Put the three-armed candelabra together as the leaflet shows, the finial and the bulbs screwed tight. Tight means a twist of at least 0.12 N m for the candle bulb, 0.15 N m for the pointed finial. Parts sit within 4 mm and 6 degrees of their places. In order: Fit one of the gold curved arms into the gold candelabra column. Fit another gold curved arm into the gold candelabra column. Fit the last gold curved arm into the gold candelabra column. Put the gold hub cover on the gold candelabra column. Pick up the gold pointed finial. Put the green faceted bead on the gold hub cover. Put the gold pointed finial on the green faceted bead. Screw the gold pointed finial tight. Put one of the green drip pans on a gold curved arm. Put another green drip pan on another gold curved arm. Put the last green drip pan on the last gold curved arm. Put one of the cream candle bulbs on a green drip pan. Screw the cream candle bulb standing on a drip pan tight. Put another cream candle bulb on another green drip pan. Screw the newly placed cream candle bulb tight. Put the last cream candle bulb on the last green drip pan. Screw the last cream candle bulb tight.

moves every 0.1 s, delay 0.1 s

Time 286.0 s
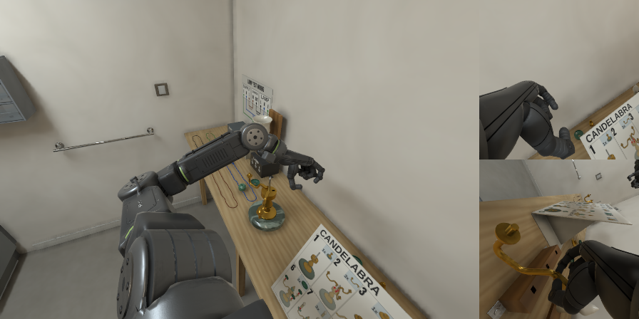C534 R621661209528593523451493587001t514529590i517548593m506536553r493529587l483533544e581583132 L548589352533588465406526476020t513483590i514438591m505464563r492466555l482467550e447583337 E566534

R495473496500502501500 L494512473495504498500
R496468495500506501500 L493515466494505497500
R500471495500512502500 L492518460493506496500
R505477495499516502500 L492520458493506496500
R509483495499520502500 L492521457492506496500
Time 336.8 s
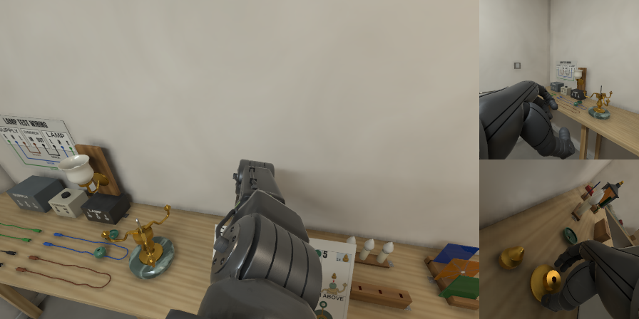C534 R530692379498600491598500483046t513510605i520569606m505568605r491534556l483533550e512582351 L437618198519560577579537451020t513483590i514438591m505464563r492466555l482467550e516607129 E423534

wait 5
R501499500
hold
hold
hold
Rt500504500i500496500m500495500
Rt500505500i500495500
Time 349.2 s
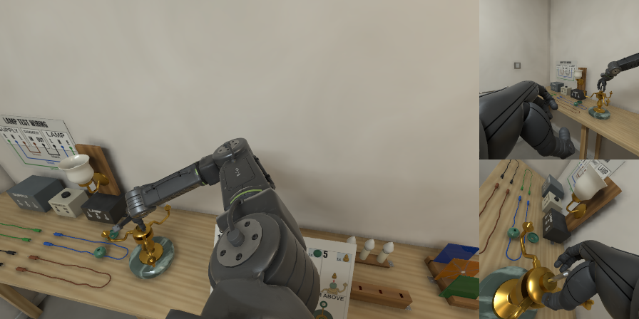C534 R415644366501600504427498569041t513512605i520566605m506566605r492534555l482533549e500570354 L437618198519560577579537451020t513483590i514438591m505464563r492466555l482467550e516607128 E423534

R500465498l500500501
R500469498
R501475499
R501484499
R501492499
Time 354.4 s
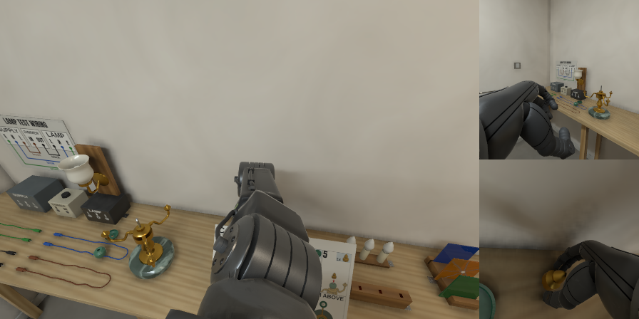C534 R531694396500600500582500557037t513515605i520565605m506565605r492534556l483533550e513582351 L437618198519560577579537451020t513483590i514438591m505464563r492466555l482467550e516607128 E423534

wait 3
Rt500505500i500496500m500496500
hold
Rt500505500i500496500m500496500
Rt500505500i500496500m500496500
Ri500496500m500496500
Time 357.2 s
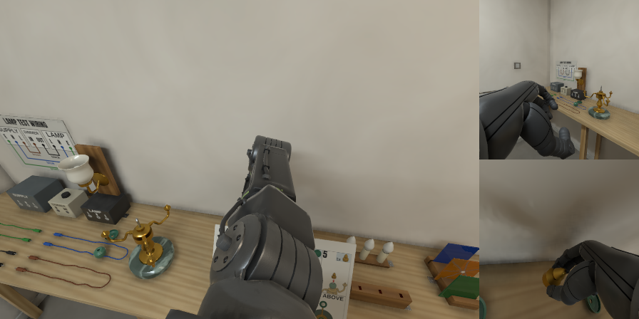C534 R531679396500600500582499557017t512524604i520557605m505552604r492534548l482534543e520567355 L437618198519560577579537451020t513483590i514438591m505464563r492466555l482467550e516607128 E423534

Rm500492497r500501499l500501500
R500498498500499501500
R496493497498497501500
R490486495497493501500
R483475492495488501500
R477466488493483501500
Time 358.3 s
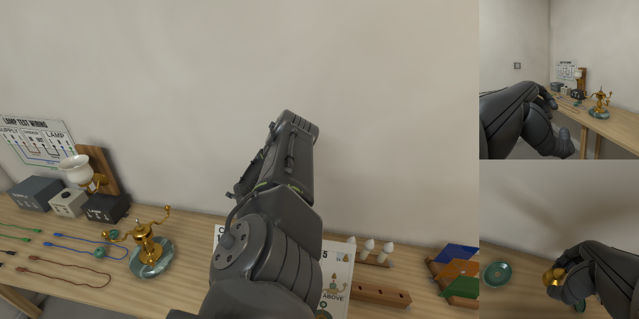C534 R519663390500599488563510577017t512524604i520557605m505552605r492535548l482535543e533550353 L437618198519560577579537451020t513483590i514438591m505464563r492466555l482467550e516607128 E423534

R449439478488466503500e526473485
R447442479490464503500
R445446479492464503500
R443450480495463504500
R441453480497463505500
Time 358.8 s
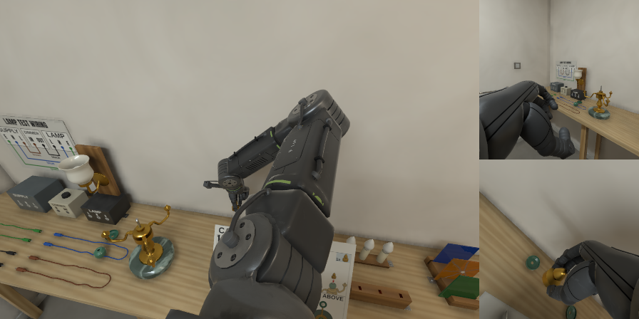C534 R497637381507596473517526595017t512524604i520557605m505552605r492535548l482535543e542539348 L437618198519560577579537451020t513483590i514438591m505464563r492466555l482467550e516607129 E423534

R441456480499463505500
R441458480500464506500t504520493i498487496r500501499l500500499
R442460478500464507500
R444460476500464508500
R447460470499464509500e495509504
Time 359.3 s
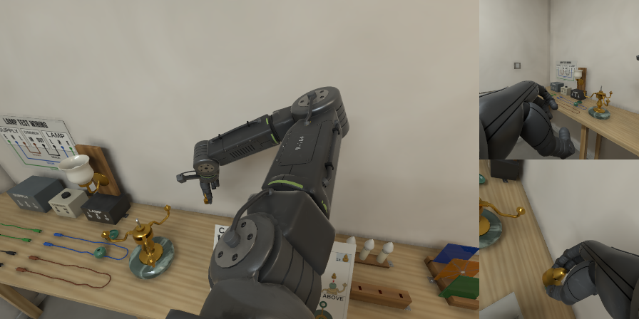C534 R474620373514596477467527591017t513524604i520557605m505552605r492536547l482535543e542538347 L437618198519560577579537451020t513483590i514438591m505464563r492466555l482467550e516607129 E423534

R451460465498465510500
R455463458498465511500
R457467452498465511500
R459473449500466511500
R460478448501466511500
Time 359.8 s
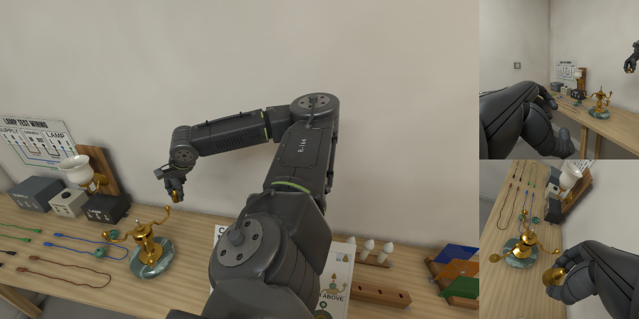C534 R454605359512598482425521563017t513524604i520557605m505552605r492536547l482535542e540541349 L437618198519560577579537451020t513483590i514438591m505464563r492466555l482467550e516607129 E423534

R461483449503467511500
R462486451504469510500
R465488455504472509500
R469490459504475508500
R475493467503480507500i497486496
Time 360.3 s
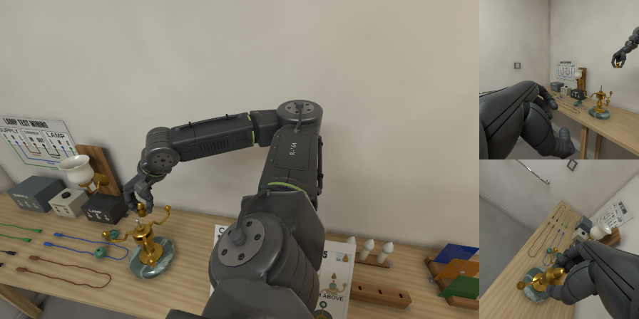C534 R439598340505599490403507524017t513524604i520557605m505552605r492536547l482535542e533546353 L437618198519560577579537451020t513483590i514438591m505464563r492466555l482467550e516607129 E423534

R482495475502485506500
R489496485501491504500
hold
hold
hold
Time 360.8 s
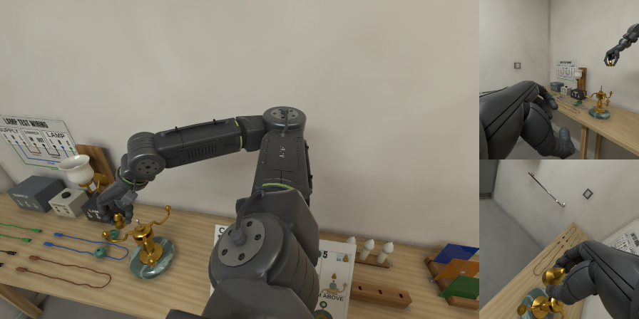C534 R431596330500600494400500504017t513524604i519557605m505552605r492536547l482535542e527549355 L437618198519560577579537451020t513483590i514438591m505464563r492466555l482467550e516607129 E423534

hold
B501501498
Rt501520493m500493497 B503503494
B506506487
B509509480
B512511473
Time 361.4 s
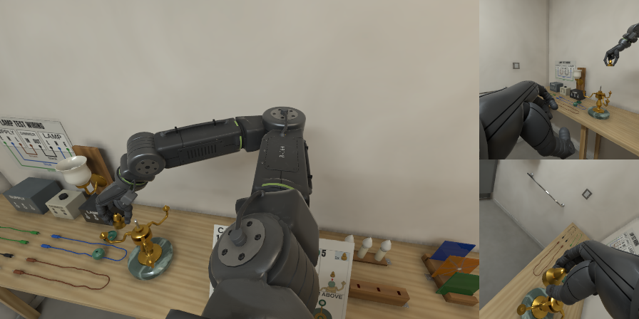C534 R431596330499600494400499504017t513524604i519557605m505552605r492536547l482535542e526549354 L437618198519561577579537451020t513483590i514438591m505464563r492466555l482467550e515607128 E423534

B515514467
B518517460
B521520453
B524522448
B527525443
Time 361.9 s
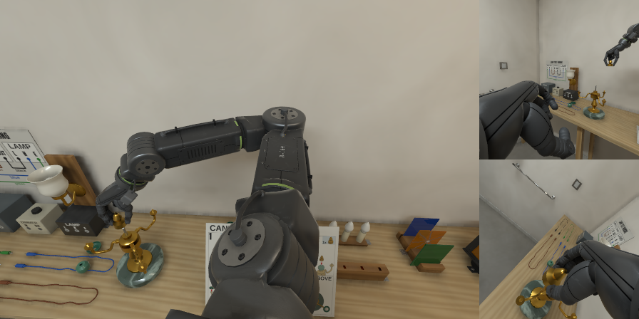C534 R431596330499600494400500504017t512524604i519557605m505552605r492536547l482535542e526549354 L437618198519560577579537451020t513483590i514438591m505464563r492466555l482467550e516607128 E423534

R499500498 B530527437
B532528432
B533530428
B535531425
B537532422
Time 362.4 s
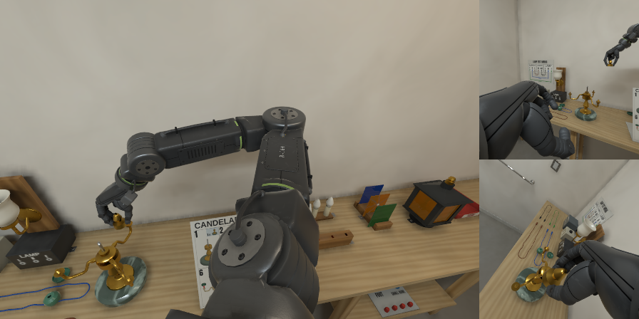C534 R431596330499600494400500504017t512524604i519557605m505552605r492536547l482535542e528549353 L437618198519560577579537451020t513483590i514438591m505464563r492466555l482467550e511607128 E423534

B539533419
B540535417
B540535415
B540535414
B541535414
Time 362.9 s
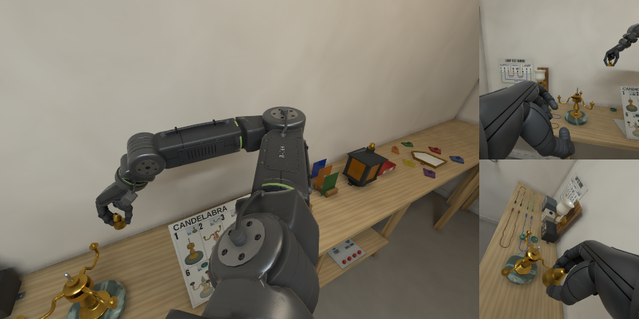C534 R431596330499600494400500504017t512524604i519557605m505552605r492536547l482535542e528549353 L437618198519560577579537451020t513483590i514438591m505464563r492466555l482467550e510607127 E423534

B541535414
B540535415
B540535416
B539534418
B537532421
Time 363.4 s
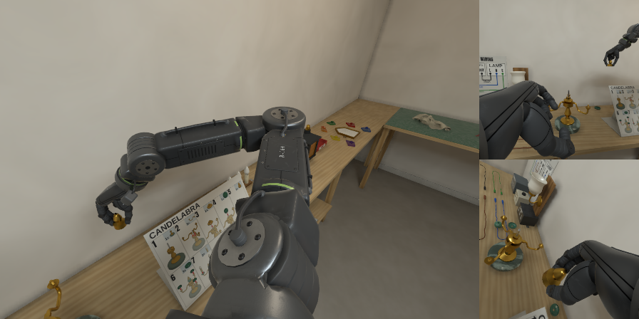C534 R431596330499600494400500504017t512524604i519557605m505552605r492536547l482535542e526549355 L437618198519560577579537451020t513483590i514438591m505464563r492466555l482467550e516607129 E423534

B536531424
B534530428
B532529432
B530527436
Rt501519494i499486495 B528525441
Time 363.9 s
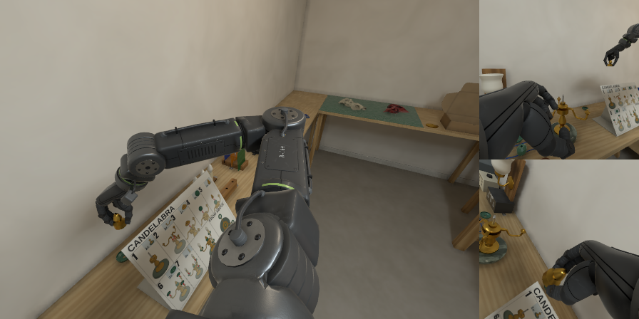C534 R431596330499600494400500504017t512524604i519557605m505552605r492536547l482535542e527549355 L437618198519560577579537451020t513483590i514438591m505464563r492466555l482467550e516607129 E423534

B525523446
B522520452
B519518458
Rt504520493 B516515465
B513512471
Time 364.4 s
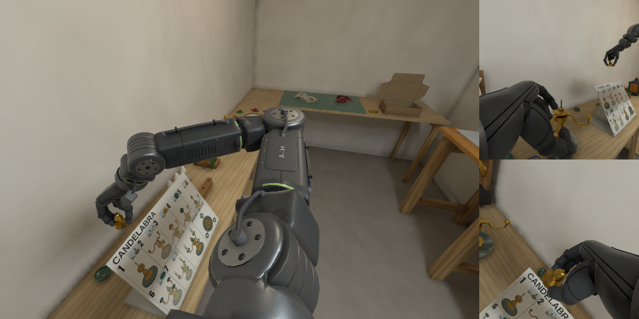C534 R431596330499600494400500504017t510524604i520555605m506552605r492536547l482535542e528549354 L438618198519560577579537451020t513483590i514438591m505464563r492466555l482467550e514607128 E423534

B510509478
B507507485
B503504492
hold
hold
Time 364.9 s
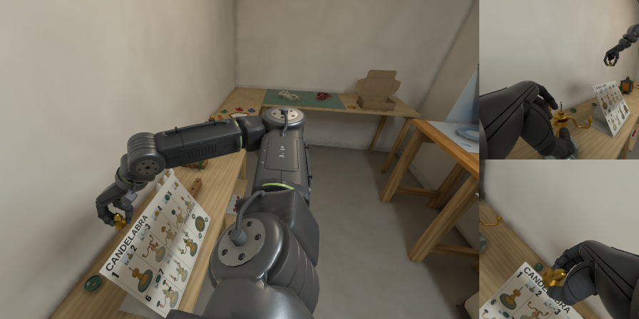C534 R431596330499600494400500504017t511524604i520555605m506552605r492536547l482535542e527549355 L438618198519560577579537451020t513483590i514438591m505464563r492466555l482467550e516607129 E423534

hold
Rt505521493i497487495
hold
hold
hold
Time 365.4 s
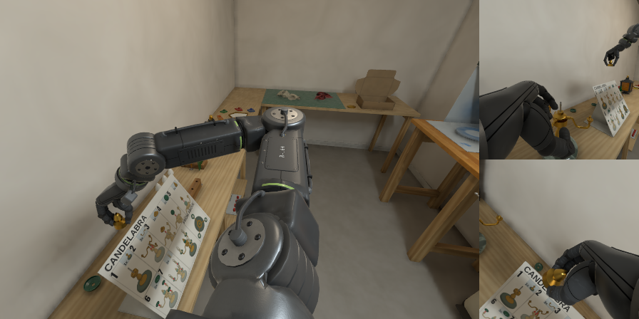C534 R431596330499600494400500504017t512524604i519556605m506552605r492536547l482535542e526549355 L437618198519560577579537451020t513483590i514438591m505464563r492466555l482467550e516607129 E423534

hold
E501501
E514503
E539507
E571513
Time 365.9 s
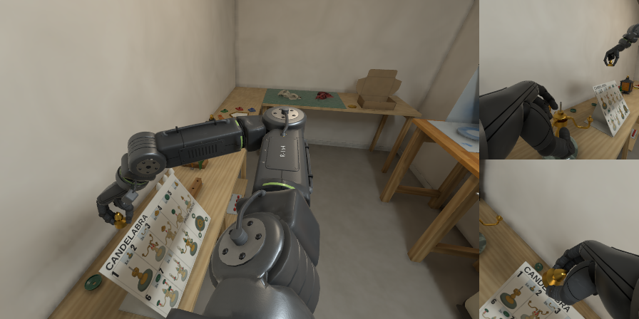C535 R432596331499600494400500505017t513524604i519556605m506552605r492536547l482535542e528549354 L437618199520560577578537450020t513483590i514438591m505464563r492466555l482467550e515607129 E423535

E603518
E630523
E649526
E658528
E656528
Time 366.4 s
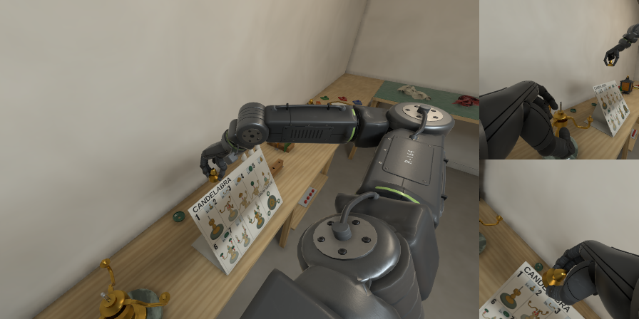C539 R485594352497600495413500549017t513524604i519556605m506552605r492536547l482535542e581548332 L431616232552560560549537421020t513483590i514438591m505464563r492466555l482467550e470605134 E449539

E645526
E624522
E596517
E561511
hold
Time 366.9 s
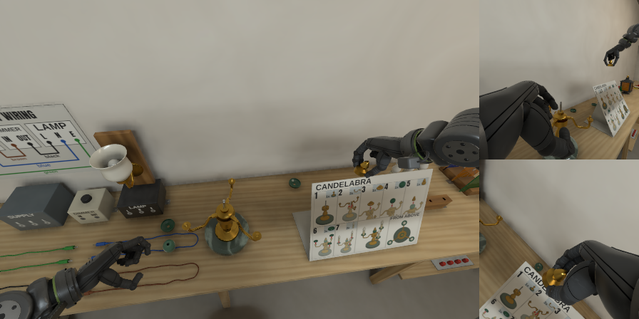C547 R582591328494600499476500597017t513524604i519556605m506552605r492536547l482535542e632545243 L457613286580560503475537411020t513483590i514438591m505464563r492466555l482467550e412602191 E497548

hold
hold
hold
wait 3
Rt502521493 Lt500501502i500498503m500500501
Lt501506508i500491510m500498513
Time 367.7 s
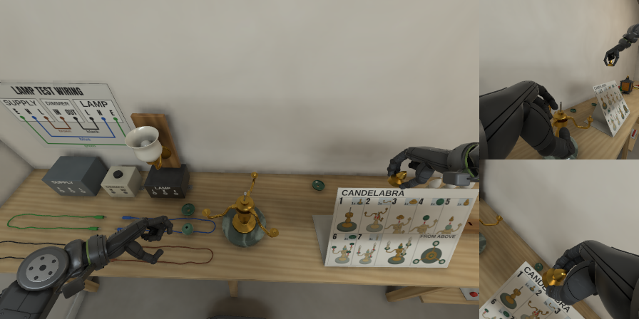C549 R592591319494600500487500599017t513524604i519556605m506552605r492536547l482535542e633544230 L463613291580560494465537414020t513483591i514438591m505464563r492466555l482467550e408602201 E503549

Lt500516513i503481513m499487530
Lt501523511i503477509m500460539
Lt501521505i505483503m501450529
Lt499512500i504493500m501463512
Lt498505499i503498500m501480501
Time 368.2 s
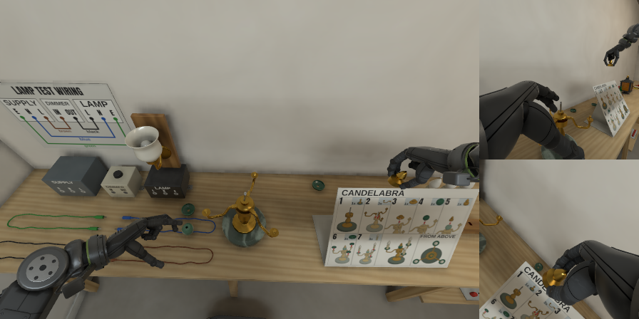C549 R592591319494600500487500599017t512524604i519556605m506552605r492536547l482535542e632544230 L463613291580560494465537414078t515508604i518412604m505423606r492466555l482467550e408602201 E503549

hold
Lm500496500
Lt500499500i500503501m500502500
L498504502500498501500t500494501i500509501m500508500
L495510505499495502500t500492501i500511501m500512500
L492520511497491504500t500492501i500504500m500505500
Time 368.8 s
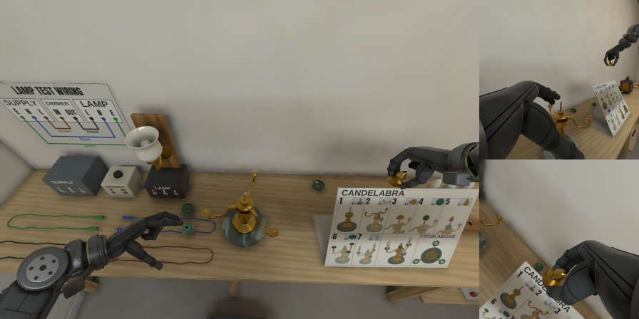C549 R592591319494600500487500599017t512524604i519556605m506552605r492536547l482535542e632544230 L463613291579560494466537414081t513509604i520413605m505413605r492466555l482467550e408602201 E503549

L489529516496486506500t500494500i500503499m500505500
L485540522495481508500t500497500i501500500m500501500
L482549527493477510500t500493501i500504500m500505500r500500499
L479555531491474511500t500499500i500501500m500501500r499500500
L478560534490472511500t500491500i499505500m500504500r500500499l500500499e529523509
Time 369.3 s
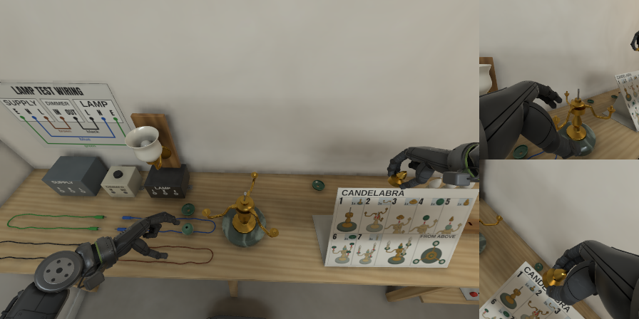C549 R592591319494600500487500599017t512524604i519556605m506552605r492536547l482535542e633544230 L458626298574567506481529406064t513499605i520422605m505423605r492466555l482467550e411604201 E503549

L477562535489470510500t500501499i500499500m500499500r500500501l500501500e541530513
L477563536488470509500i500499500e551534518
L478562536487470508500l500500501e552533523
L479560535487471507500t500502500e542527529
L482554531488474506500e530521530
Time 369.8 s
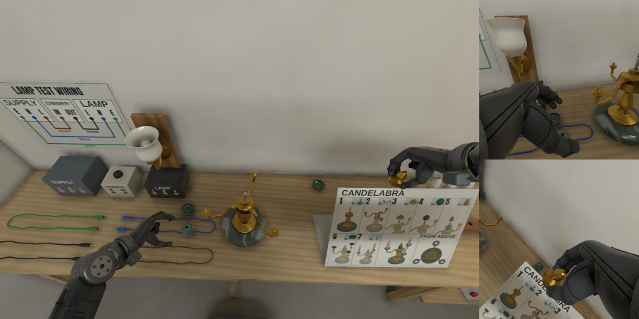C549 R592591319494600500487500599017t512524604i519556605m506552605r492536547l482535542e632544230 L449651313560577521516514402061t513497604i520423605m505423605r492467556l482468550e426615207 E503549

L483547527489478505500e519515529
L486537521491482504500e512511525
L489527516493486503500e507507520
L493517510496491502500e504505513
Le502502507
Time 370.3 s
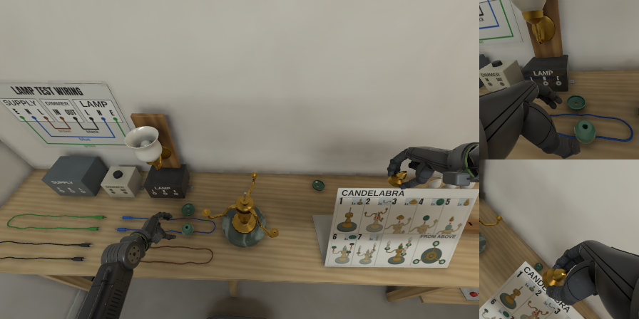C549 R592591319494600499487500599017t512524604i519556605m506552605r492536547l482535542e632544229 L442670324549584525544501410062t513498604i520423605m505423605r492466556l482467551e433621218 E503549

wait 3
L499500499
hold
L499500498
hold
hold
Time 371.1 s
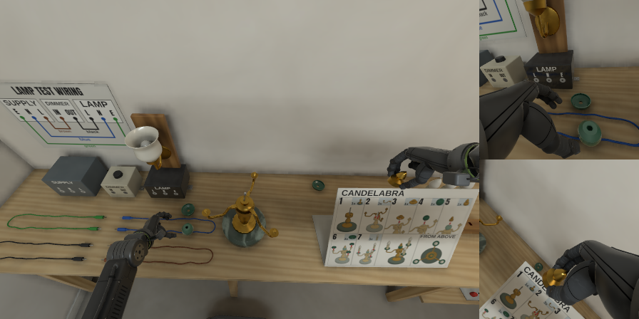C549 R592591319494600499487500599017t512524604i519556605m506552605r492536547l482535542e632544230 L441672325547585525547500412062t513498604i520423605m505423605r492466556l482467551e433622220 E503549

hold
L503504500e498500502
L507509501e497500504
L513516502e501502506
L516521503e503503508
L517523504e503503510
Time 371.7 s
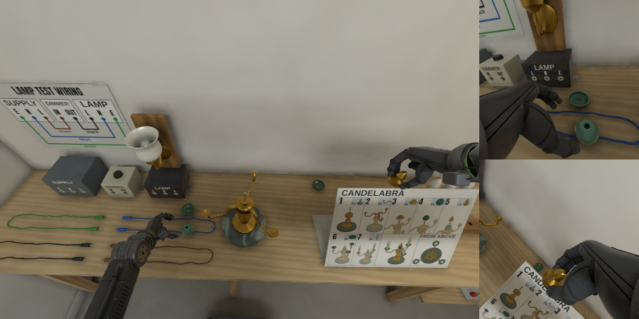C549 R592591319494600500487500599017t512524604i519556605m506552605r492536547l482535542e632544230 L443674326547585525547500412062t513498604i520423605m505423605r492466556l482467551e433622221 E503549

L516522504e500503512
L513520504e498502512
L510518504e500502511
L507515504e503502510
L506512502e505502508
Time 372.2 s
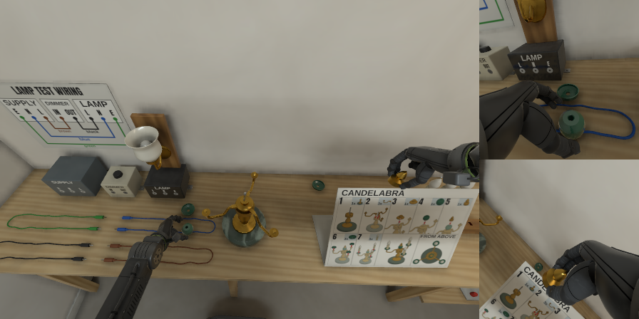C549 R592591319494600499487500599017t512524604i519556605m506552605r492536547l482535542e632544230 L449682327547585525547500412062t513498604i520423605m505423605r492466556l482467551e433623225 E503549

L504507501e504502505
Le503501502
hold
L499500499
hold
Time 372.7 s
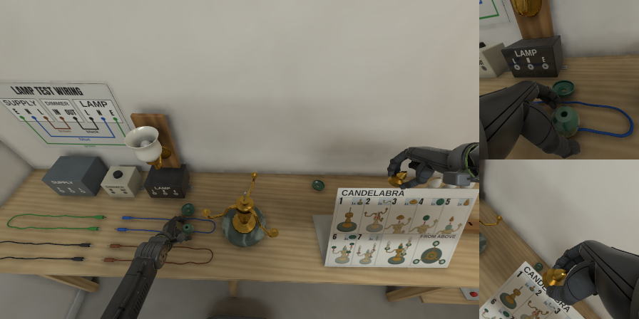C549 R592591319494600499487500599017t512524604i519556605m506552605r492536547l482535542e632544229 L451686329547585525547500412062t513498604i520423605m505423605r492466556l482467551e435623227 E503549

hold
Lt500494500i500505500m500505500
hold
Li500505500m500505500
Lt500495500i500505500m500505500
Lt500495500i500505500m500505500
Lt500495500i500505500m500505500
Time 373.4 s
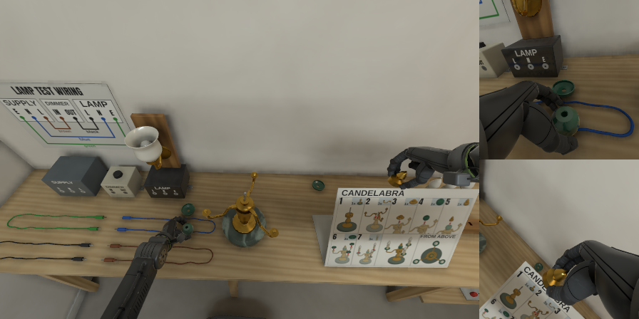C549 R592591319494600499487500599017t512524604i519556605m506552605r492536547l482535542e632544229 L451686329547585525547500412050t513492604i520429605m505429605r492466556l482467551e435623227 E503549

Lt500496500i500505500m500505500
Lt500496500i500505500m500505500
Lt500501500i500505500m500505500
Li500499500m500502500
Lt500494499i500502499r500500499l500500499
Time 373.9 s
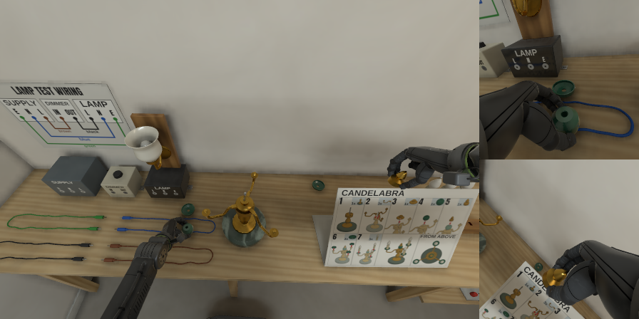C549 R592591319494600499487500599017t512524604i519556605m506552605r492536547l482535542e632544230 L451686329547585525547500412040t513488604i520435605m505436605r492466556l482467551e435623227 E503549

Lt501486498i500504499m500503499r500500497l501500498
Lt501482497i499508499m500506498
Lt501487498i499506499m500505498l501500498
L499495500i499508499m500507498r500500498l501500498
L499487499r500500498
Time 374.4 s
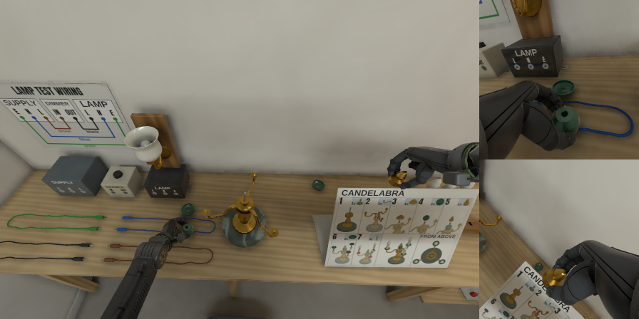C549 R592591319494600499487500599017t512524604i519556605m506552605r492536547l482535542e632544230 L451686329547585525547500412037t513486604i520435605m505437605r492466553l483467548e435623227 E503549

L499477499t500487498m500506499r500500498l500500498
L499467499500499500500
L499464499r500500498l500500498
L499467499t501485497i499508499m500507498r500500498
L499476499r500500498l500500498
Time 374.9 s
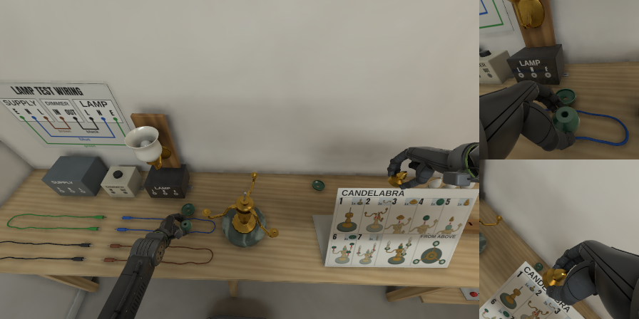C549 R592591319494600499487500599017t512524604i519556605m506552605r492536547l482535542e632544229 L451678329546585525548500412037t512486604i520436605m505437605r492467551l482467546e435623224 E503549

L499485500r500499498l500499498
hold
hold
L499499499
Lt502485498r499499499l500499499
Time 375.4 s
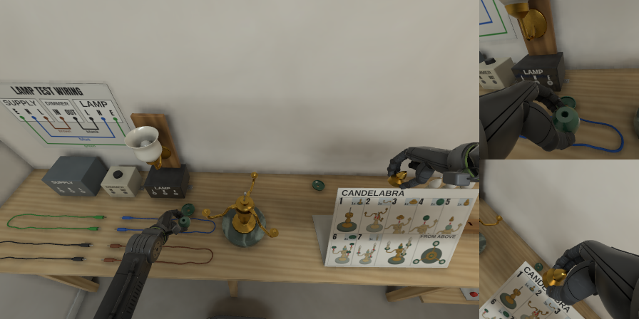C549 R592591319494600499487500599017t512524604i519556605m506552605r492536547l482535542e632544230 L451671329546585525548500412037t512486604i520436605m505437605r492466548l482466543e434623223 E503549

L499498499
L500492499
L501484500500501500500
L503473500
L505462500e494499500
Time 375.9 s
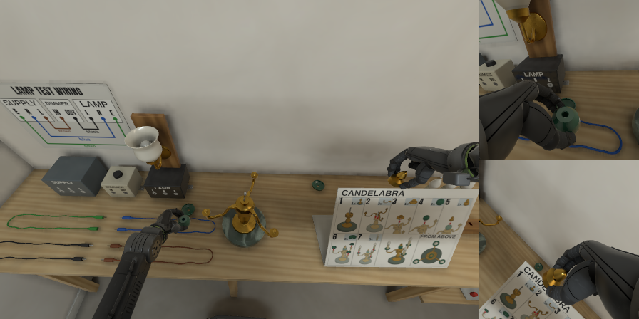C549 R592591319494600499487500599017t512524604i519556605m506552605r492536547l482535542e632544229 L452669329546585525548500412037t513486605i520436605m505437605r491465547l482465543e434623223 E503549

L507449501500502499500e493499502
L509439502e493500507
L512432503500503499500
L516428503500503499500
L522427505500504499500
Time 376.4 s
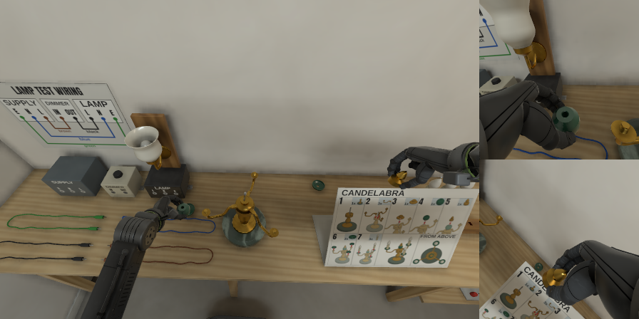C549 R592591319494600499487500599017t512524604i519556605m506552605r492536547l482535542e632544230 L455647330547585524546500411037t513486605i520436605m505437605r491465547l482465543e432622224 E503549

L528430506500505499500
L533439508500505499500e505503544
L538448509501506498500e485495552
L544456511501507498500e445476570
L552464513500508498500e427456589
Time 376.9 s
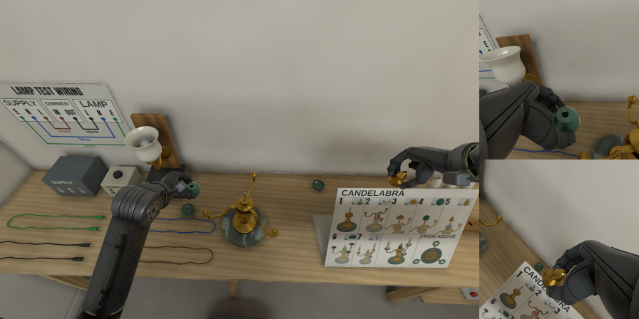C549 R592591319494600500487500599017t512524604i519556605m506552605r492536547l482535542e632544229 L468622333550584521540500408037t513486605i520436605m505437605r491465547l482465543e432624239 E503549

L556475514499509499500e439446594
L557489515498508499500e476460577
L556500515499508498500e510480554
L552507513499508498500
L545510510500508498500
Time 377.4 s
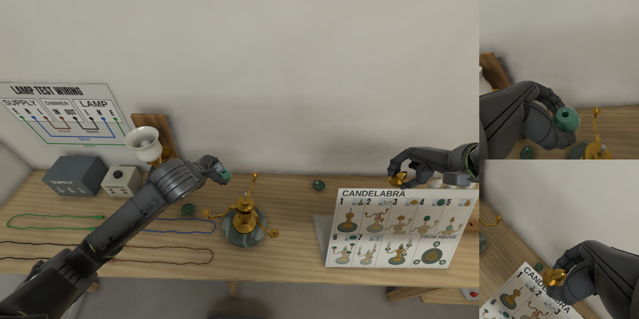C549 R592591319494600499487500599017t512524604i519556605m506552605r492536547l482535542e633544229 L492615339553583515530498405037t513486605i520436605m505437605r491465547l482465542e417609269 E503549

L533511507500506499500
L521510505500504499500
L511506503
hold
L501500500501501499500
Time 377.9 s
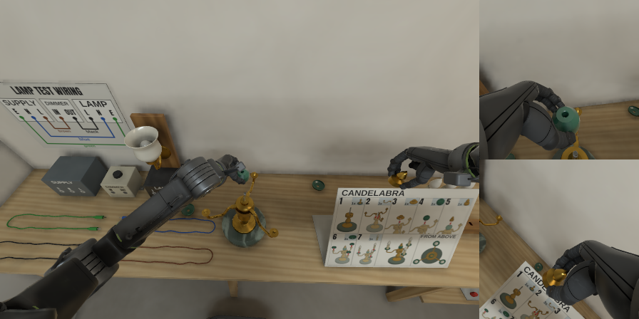C549 R592591319494600499487500599017t512524604i519556605m506552605r492536547l482535542e632544229 L503618342555583511523498403037t513486605i520436605m505437605r491465547l482465542e425611275 E503549

hold
hold
hold
L500503492
L501506486
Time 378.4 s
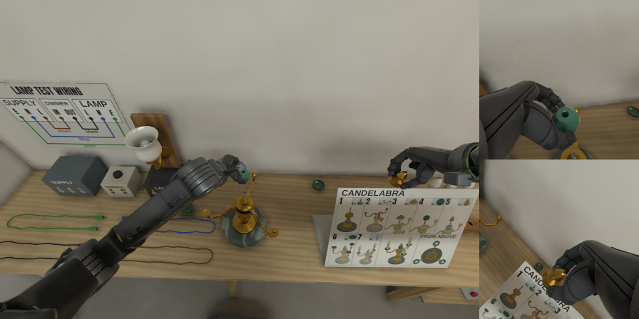C549 R592591319494600499487500599017t512524604i519556605m506552605r492536547l482535542e632544229 L503618342555583511522498403037t513486605i520436605m505437605r491465547l482465542e425611275 E503549

L502509480500499501500
L503511478
L502512482
L501512487501500500500
L500511493
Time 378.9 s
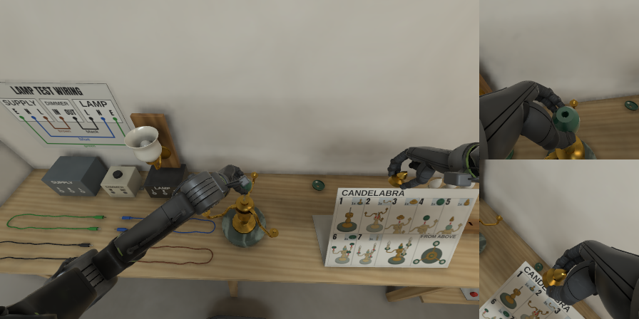C549 R592591319494600499487500599017t512524604i519556605m506552605r492536547l482535542e632544229 L504622336554583512523498403037t513486605i520436605m505437605r491465547l482465542e425613271 E503549

L499510496
L499509498500500500500
L499508499
Lt500485497r500499500
hold
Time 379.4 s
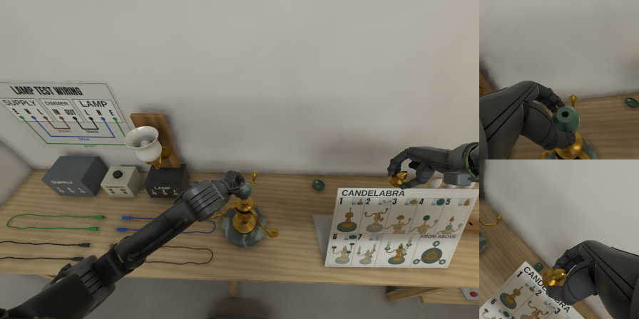C549 R592591319494600499487500599017t512524604i519556605m506552605r492536547l482535542e632544229 L505627335554583512523499403037t513486605i520436605m505437605r491465547l482465542e425614268 E503549

hold
hold
L498507499
L498514499e497500497
Rt504521493 L499520499
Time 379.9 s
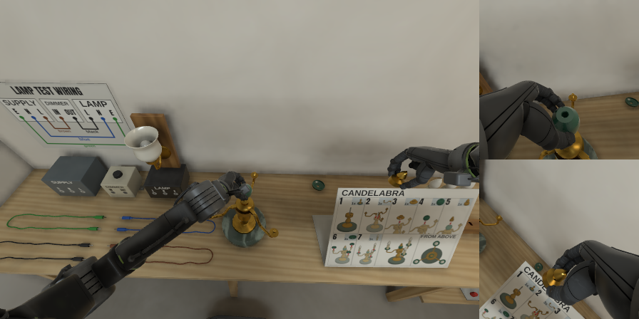C549 R592591319494600499487500599017t512524604i519556605m506552605r492536547l482535542e632544229 L505628335554583512523499403037t512486605i520436605m505437605r491464547l482465542e425615268 E503549

L499521499
L499519499
L499515498
L499509498
hold
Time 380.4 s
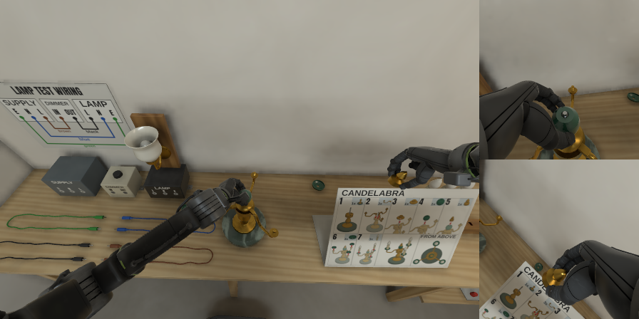C549 R592591319494600499487500599018t513523604i519556605m506552605r492536547l482535542e632544229 L505636335554583512523499403037t512486605i520436605m505437605r491464547l482465542e424616265 E503549

hold
hold
Lt502485497m500506499
hold
hold
hold
